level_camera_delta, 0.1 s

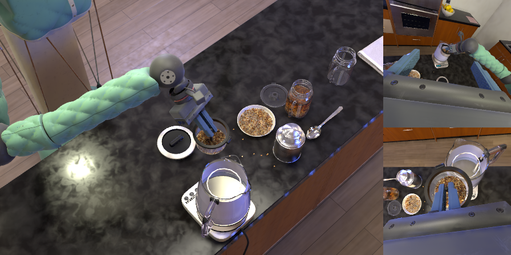R 23 1167 734, 52 77 -37, -58 0 -81, 7. L -3 894 1094, 21 37 -91, -95 -13 -27, 110. Camera 1470, -2 84 54, 100 2 0

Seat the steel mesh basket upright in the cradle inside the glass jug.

R501496458500501500493 L500500500500500500500
